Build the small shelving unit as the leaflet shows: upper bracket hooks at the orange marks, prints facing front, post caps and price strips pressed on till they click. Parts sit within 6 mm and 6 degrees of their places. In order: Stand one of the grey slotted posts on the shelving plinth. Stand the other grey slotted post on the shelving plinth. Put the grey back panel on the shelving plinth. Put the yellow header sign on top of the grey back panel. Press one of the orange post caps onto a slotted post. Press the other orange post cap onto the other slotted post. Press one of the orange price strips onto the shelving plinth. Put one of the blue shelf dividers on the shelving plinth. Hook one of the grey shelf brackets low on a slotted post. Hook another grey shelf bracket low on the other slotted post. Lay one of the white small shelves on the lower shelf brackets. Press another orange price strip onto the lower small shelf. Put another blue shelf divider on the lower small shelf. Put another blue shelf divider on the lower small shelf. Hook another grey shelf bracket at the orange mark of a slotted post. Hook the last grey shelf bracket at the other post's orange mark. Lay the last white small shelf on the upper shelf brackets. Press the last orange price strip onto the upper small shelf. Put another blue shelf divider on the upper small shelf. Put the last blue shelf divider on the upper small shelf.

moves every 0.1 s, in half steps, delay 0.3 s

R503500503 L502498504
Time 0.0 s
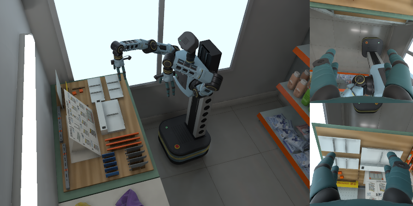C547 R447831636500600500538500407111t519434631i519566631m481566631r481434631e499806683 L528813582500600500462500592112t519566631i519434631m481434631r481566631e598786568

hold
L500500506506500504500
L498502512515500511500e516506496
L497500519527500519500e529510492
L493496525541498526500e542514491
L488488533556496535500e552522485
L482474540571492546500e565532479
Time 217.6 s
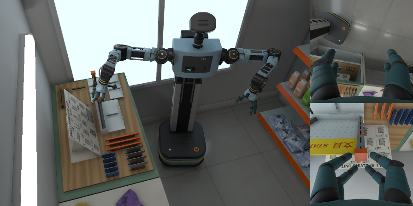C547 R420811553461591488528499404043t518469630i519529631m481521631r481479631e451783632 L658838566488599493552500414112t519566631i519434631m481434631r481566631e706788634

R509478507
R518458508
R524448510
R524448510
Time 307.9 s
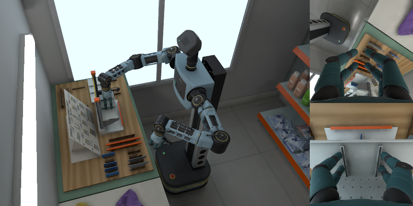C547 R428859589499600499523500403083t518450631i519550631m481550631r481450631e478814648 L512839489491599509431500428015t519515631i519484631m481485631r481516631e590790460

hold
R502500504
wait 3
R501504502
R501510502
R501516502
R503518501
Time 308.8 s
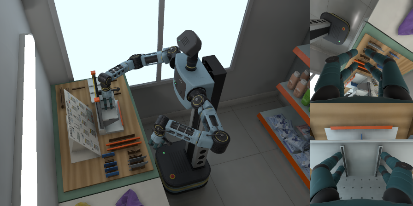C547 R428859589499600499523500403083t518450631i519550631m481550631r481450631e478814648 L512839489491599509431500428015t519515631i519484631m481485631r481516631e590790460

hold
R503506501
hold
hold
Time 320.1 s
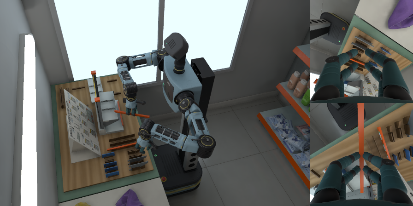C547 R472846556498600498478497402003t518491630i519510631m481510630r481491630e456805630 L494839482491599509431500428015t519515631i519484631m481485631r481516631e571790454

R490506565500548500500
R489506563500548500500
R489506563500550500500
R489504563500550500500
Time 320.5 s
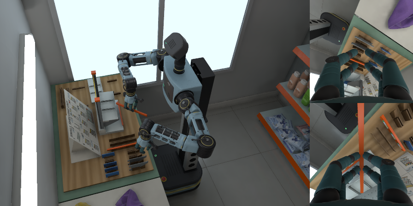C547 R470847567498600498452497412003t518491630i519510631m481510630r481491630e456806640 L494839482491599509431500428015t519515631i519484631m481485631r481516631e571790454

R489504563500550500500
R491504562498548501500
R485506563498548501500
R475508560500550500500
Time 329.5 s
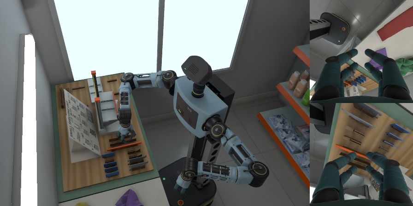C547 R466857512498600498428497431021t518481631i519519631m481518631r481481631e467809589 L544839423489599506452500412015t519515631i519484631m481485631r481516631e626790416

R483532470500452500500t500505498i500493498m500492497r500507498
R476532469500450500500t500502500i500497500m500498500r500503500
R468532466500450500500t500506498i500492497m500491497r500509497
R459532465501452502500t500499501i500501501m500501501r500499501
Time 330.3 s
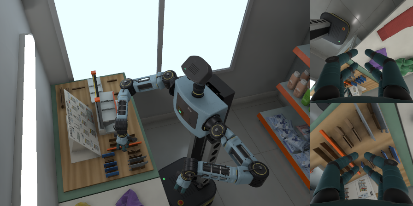C547 R461868502500600499475499403010t518486630i519513629m481512630r481488630e467812579 L544839423489599506452500412015t519515631i519484631m481485631r481516631e626790416

R432532457501452502500m500501500
R436530460501454502500
R447524466499462503500
R460518476499472503500
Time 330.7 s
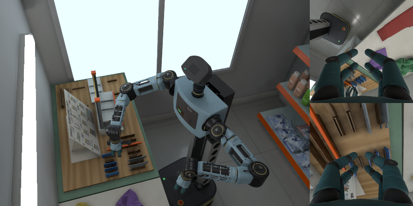C547 R451874494501600499502499400016t518484631i519516631m481515631r481484631e468813569 L544839423489599506452500412015t519515631i519484631m481485631r481516631e626790416

R475510487499484503500
hold
R496500500
hold
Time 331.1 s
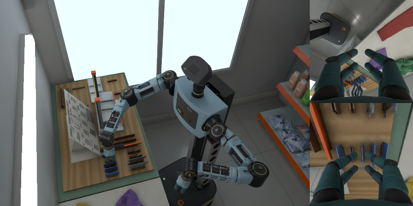C547 R442879488501600500525500403016t518484631i519516631m481516631r481484631e470813559 L544839423489599506452500412015t519515631i519484631m481485631r481516631e626790416

hold
hold
R501512502
R501528502
R503542501500498500500e509510485
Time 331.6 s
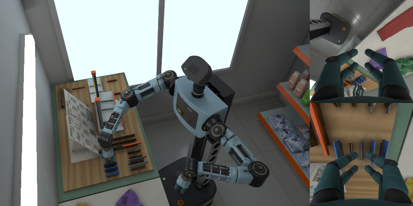C547 R440879487500600500528500404016t518484631i519516631m481516631r481484631e471813557 L544839423489599506452500412015t519515631i519484631m481485631r481516631e626790416

R503548501
R502544504
R502538504
R503524503
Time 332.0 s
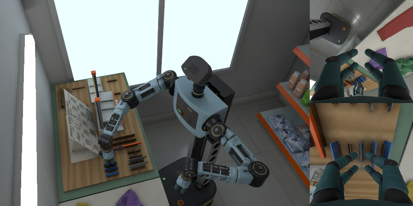C547 R440884487500600500528500404016t518484631i519516631m481516631r481484631e471814556 L544839423489599506452500412015t519515631i519484631m481485631r481516631e626790416

hold
R502504504
Rt500506500i500495500m500495500r500505500
hold
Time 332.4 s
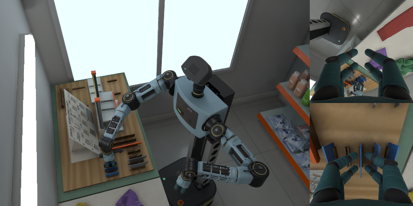C547 R440890487500600500529500404016t518484631i519516631m481516631r481484631e473816554 L544839423489599506452500412015t519515631i519484631m481485631r481516631e626790416

Rt500506500i500495500m500495500r500505500
Rt500506500i500495500m500495500r500505500
Rt500506500i500495500m500495500r500505500
Rt500505500i500495500m500495500r500505500
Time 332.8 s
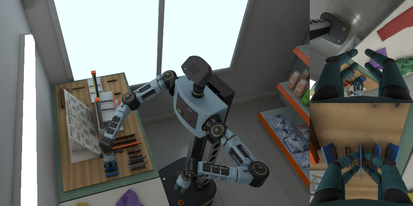C547 R440890487500600500529500404007t518489631i519512631m481512631r481487631e473817554 L544839423489599506452500412015t519515631i519484631m481485631r481516631e626790416

Rt500501500i500499500m500497500r500505500
Rt500507496i500491495m500491495r500508496
R501496502t500513493i500481490m500481490r500517491
R501484502t500518490i500474485m500474484r500524485
R501470502r500523486
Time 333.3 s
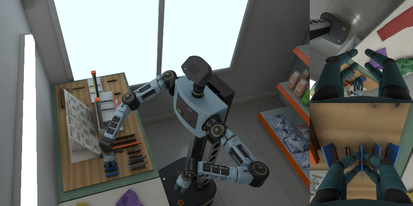C547 R440890487500600500529500404000t518493632i519509632m481509632r481492632e473817554 L544839423489599506452500412015t519515631i519484631m481485631r481516631e626790416

R501456502i500476486m500476486
R502450504
R502452504t500516491
R502458504
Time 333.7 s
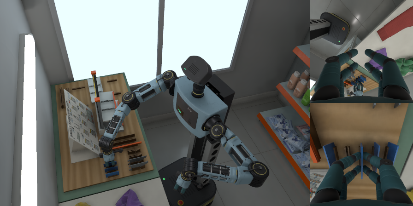C547 R440888487500600500529500404000t518494631i519507631m481507631r481494631e472816554 L544839423489599506452500412015t519515631i519484631m481485631r481516631e626790416

R501472502
hold
hold
hold
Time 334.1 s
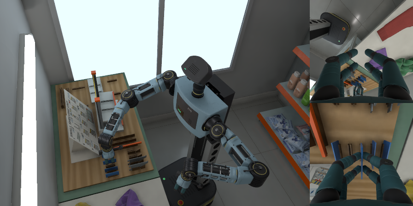C547 R440881487500600500529500404000t518495631i519508631m481507631r481494631e471813556 L544839423489599506452500412015t519515631i519484631m481485631r481516631e626790416

hold
R506484524
R510468550498500501500
R514448581
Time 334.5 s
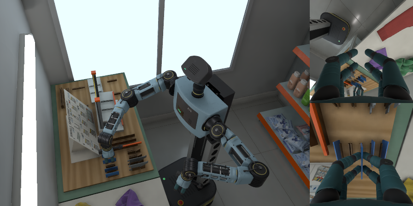C547 R440879487500600500529500404000t518495631i519508631m481507631r481494631e471812556 L544839423489599506452500412015t519515631i519484631m481485631r481516631e626790416

R517434603498502501500e476474618
R521426617498502501500e483464631
R524422624498502501500e494466630
R525420626e506466628
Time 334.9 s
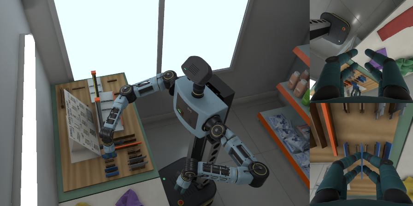C547 R442872497499600499528499404000t518495631i519508631m481507631r481494631e467810570 L544839423489599506452500412015t519515631i519484631m481485631r481516631e626790416

R523418627500500500500e516462626
R519420629500502500500
R518424631500502500500
R511432634500502500500
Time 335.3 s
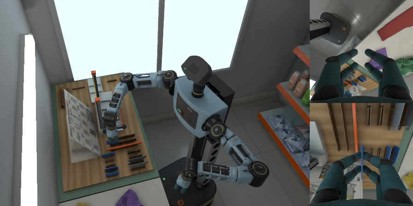C547 R445861514498600497528498404000t518495631i519508631m481507631r481494631e466806587 L544839423489599506452500412015t519515631i519484631m481485631r481516631e626790416

R501440638
R490452643500500500500
R480462645500502500500
R470476645498502501500
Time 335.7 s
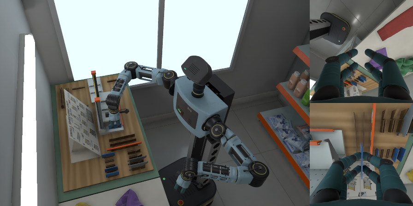C547 R447849535496600496527497404000t518495631i519508631m481507631r481494631e471800607 L544839423489599506452500412015t519515631i519484631m481485631r481516631e626790416

R460486642
R451498642499502503500
R445508638499502503500
R442512637499502503500
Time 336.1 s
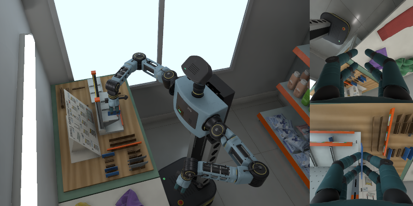C547 R443843558496600495526496404000t518495631i519508631m481507631r481494631e483795625 L544839423489599506452500412015t519515631i519484631m481485631r481516631e626790416

R441514633499502503500
R448520619
R459526599500502504500
R473536574
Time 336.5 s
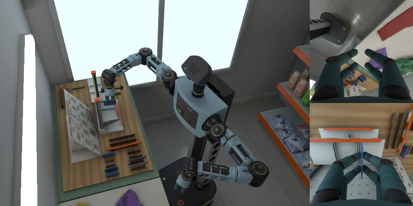C547 R433845580495600493525495403000t518495631i519508631m481507631r481494631e493791634 L544839423489599506452500412015t519515631i519484631m481485631r481516631e626790416

R484540550
R493532529
hold
Rt500515492i500476485m500476485
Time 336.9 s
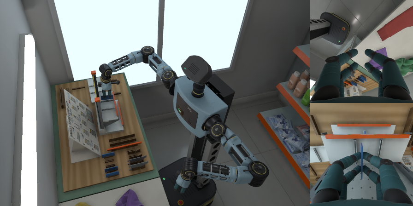C547 R426849596494600492525494403000t518495631i519508631m481507631r481494631e497790636 L543839423489599506452500412015t519515631i519484631m481485631r481516631e626790416

hold
hold
hold
hold
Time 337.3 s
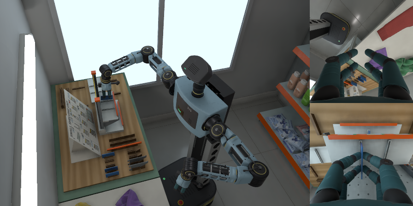C547 R425853598493600493525495403000t518494631i519507631m481507631r481494631e497790636 L543839423489599506452500412015t519515631i519484631m481485631r481516631e626790416

R502498499
R503498497
hold
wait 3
R501502502
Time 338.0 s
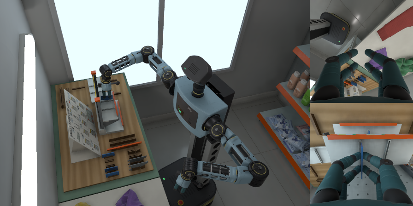C547 R426853598493600493524495403000t518494631i519507631m481507631r481494631e497790636 L543839423489599506452500412015t519515631i519484631m481485631r481516631e626790416

R501506502
R500508504
R500508504
R501508502
R501506502
R503506501
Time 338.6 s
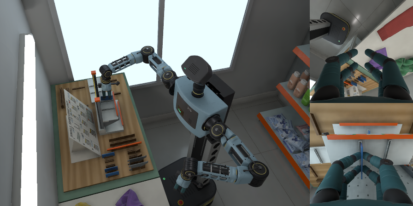C547 R425854598493600493525495403000t518494631i519507631m481507631r481494631e497790636 L543839423489599506452500412015t519515631i519484631m481485631r481516631e626790416

R503506501
hold
hold
hold
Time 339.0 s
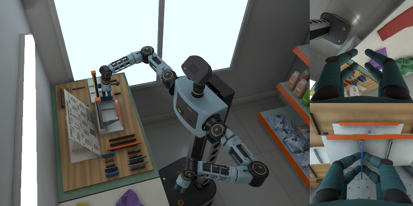C547 R425855598493600493525495403000t518494631i519507631m481507631r481494631e497790636 L543839423489599506452500412015t519515631i519484631m481485631r481516631e626790416

R503498501
R503492501
hold
hold
R501496502
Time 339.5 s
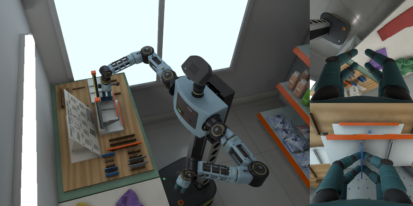C547 R425855598493600493525495403000t518494631i519507630m481507631r481494631e497790636 L544839423489599506452500412015t519515631i519484631m481485631r481516631e626790416

R501500502
R501502502
R503504501
R503504501
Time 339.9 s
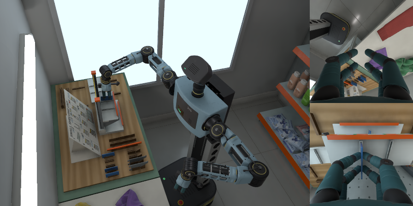C547 R425854599493600493525495403000t518494631i519507630m481507631r481494631e497790636 L543839423489599506452500412015t519515631i519484631m481485631r481516631e626790416

R503504501
hold
hold
hold
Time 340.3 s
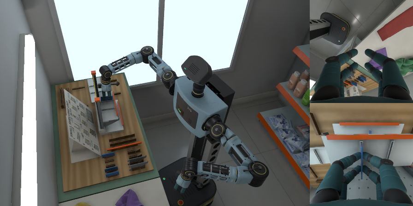C547 R425855599493600493525495403000t518494631i519507630m481507631r481494631e497790636 L543839423489599506452500412015t519515631i519484631m481485631r481516631e626790416

R502496499
R502492499
hold
R503494497
hold
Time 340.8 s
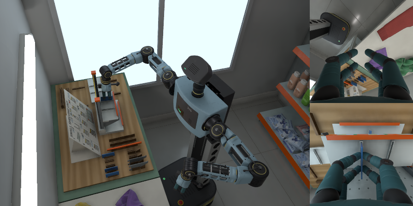C547 R425855599493600493525495403000t518494631i519507630m481507631r481494631e497790636 L543839423489599506452500412015t519515631i519484631m481485631r481516631e626790416

R502500499
R501502502
R502504504
R503504503
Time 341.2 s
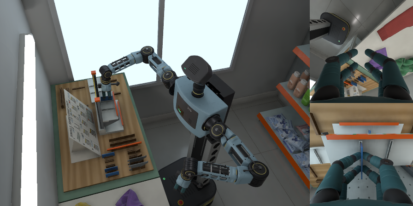C547 R425855598493600493525495403000t518494631i519507630m481507631r481494631e497790636 L543839423489599506452500412015t519515631i519484631m481485631r481516631e626790416

R503506501
hold
hold
hold
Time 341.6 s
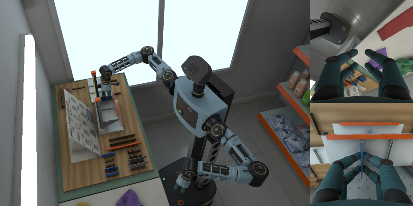C547 R425855599493600493525495403000t518494631i519507630m481507631r481494631e497790636 L544839423489599506452500412015t519515631i519484631m481485631r481516631e626790416

R503498501
R503494501
R503492501
R502494499
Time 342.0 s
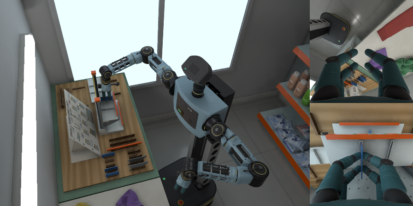C547 R425855599493600493525495403000t518495630i519507630m481507631r481494631e497790636 L544839423489599506452500412015t519515631i519484631m481485631r481516631e626790416

R503496501
hold
R503500501
R503504501
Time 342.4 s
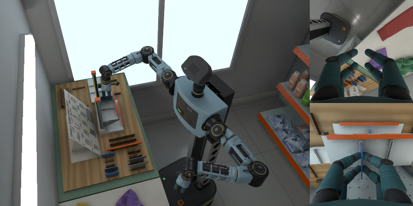C547 R425855599493600493525495403000t518494631i519507630m481507631r481494631e497790636 L543839423489599506452500412015t519515631i519484631m481485631r481516631e626790416

R503506501
R503506501
hold
Rt500514493i500476486r500523485
hold
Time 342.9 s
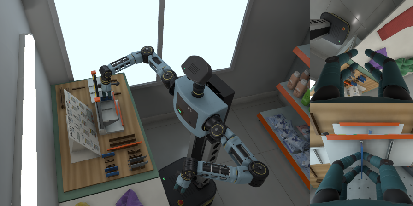C547 R425855599493600493525495403000t518494631i519507630m481507631r481494631e497790636 L543839423489599506452500412015t519515631i519484631m481485631r481516631e626790416

hold
R502504499499500498500
R502510499501500497500
R500514500501500493500
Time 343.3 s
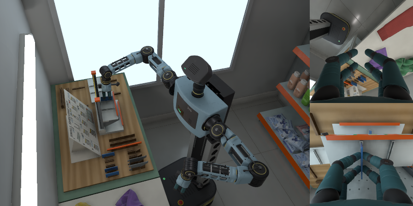C547 R425856599493600493525495403000t518494631i519507630m481507631r481494630e497790636 L543839423489599506452500412015t519515631i519484631m481485631r481516631e626790416

R500514500502500490500
hold
hold
hold
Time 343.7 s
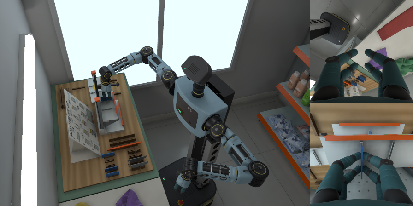C547 R425857599495600493524495403000t518494631i519507630m481507631r481494630e496790635 L544839423489599506452500412015t519515631i519484631m481485631r481516631e626790416

hold
Rt500511495i500482491m500481490r500518490
Rt500504498i500494497m500493497r500506497
Rt500499500i500501500m500501500r500499500
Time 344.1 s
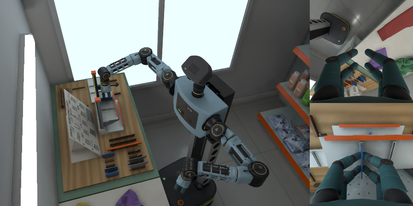C547 R425858599498600494524495403000t518494631i519507630m481507631r481494630e494791634 L544839423489599506452500412015t519515631i519484631m481485631r481516631e626790416

Rt500497500i500503500m500503500r500497500
Rt500495500i500505500m500505500r500495500
Rt500491500i500509500m500508500r500491500
Ri500507500r500493500
Ri500503500m500504500
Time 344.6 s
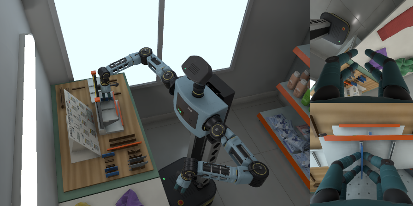C547 R425858599498600494524495403001t518492631i519509631m481509631r481492631e494791634 L544839423489599506452500412015t519515631i519484631m481485631r481516631e626790416

R502494499
R501476502
R502456504
R502442506
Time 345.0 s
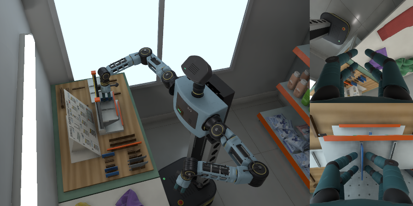C547 R425858599498600494524495403016t518484631i519517631m481516631r481484631e494791634 L543839423489599506452500412015t519515631i519484631m481485631r481516631e626790416

R503442503
R503458503
hold
hold
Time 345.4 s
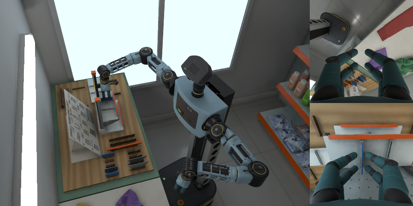C547 R425853599498600494524495403016t518484631i519516631m481516631r481484630e495791635 L543839423489599506452500412015t519515631i519484631m481485631r481516631e626790416

hold
R502498499
hold
R508494488
